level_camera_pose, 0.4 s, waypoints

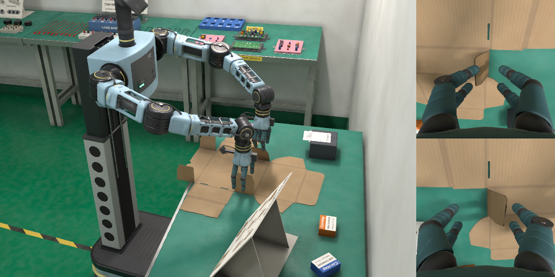R 107 1111 1501, 2 100 3, 37 -3 93, 89, tips 19 -53 131, 19 53 131, -19 53 131, -19 -53 132. L 196 1105 1733, -1 100 -4, 35 4 94, 32, tips 19 30 131, 19 -18 130, -19 -32 131, -19 30 131. Base. Camera 1193, -1 53 85, 100 2 0
R527778625502600503537497593089t500500500i500500500m500500500r500500500 L549776683499600496535504594032t500500500i500500500m500500500r500500500 B500500500

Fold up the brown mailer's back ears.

R520771611498600495536506593072t500511501i500488500m500487500r500512500 L553772698502600506537493593053t500506500i500483502m500495500r500506500
